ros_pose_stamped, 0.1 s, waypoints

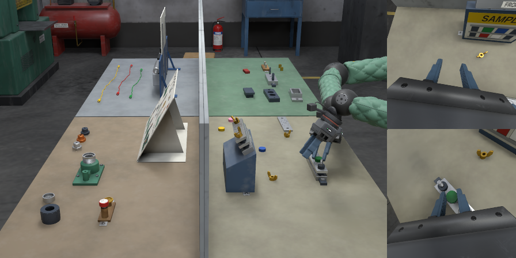R 778 354 947, 31 62 -72, 90 -44 0, 26. L 857 520 1037, 58 20 -79, 3 -97 -23, 44. Camera 1112 2034 1730, 7 -92 -38, -100 -7 -1
right_pose: {position: {x: 0.7777, y: 0.3538, z: 0.9475}, orientation: {x: -0.788, y: -0.491, z: -0.318, w: 0.195}}
right_gripper: {position: 0.0256}
left_pose: {position: {x: 0.8574, y: 0.5199, z: 1.0370}, orientation: {x: -0.946, y: 0.020, z: -0.304, w: 0.114}}
left_gripper: {position: 0.0437}

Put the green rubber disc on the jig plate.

right_pose: {position: {x: 0.7775, y: 0.3535, z: 0.9405}, orientation: {x: -0.788, y: -0.491, z: -0.318, w: 0.195}}
right_gripper: {position: 0.0192}
left_pose: {position: {x: 0.8574, y: 0.5203, z: 1.0371}, orientation: {x: -0.946, y: 0.020, z: -0.304, w: 0.113}}
